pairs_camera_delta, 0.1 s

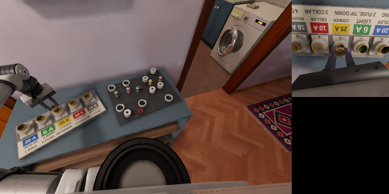R -487 48 609, 0 61 79, -61 63 -48, 26. Base. Camera 1419, 0 -60 -80

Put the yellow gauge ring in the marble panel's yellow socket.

position x=+0 y=+8 z=+11 rotation rx=+0.5 ry=+0.0 rz=+0.0 grip=-8
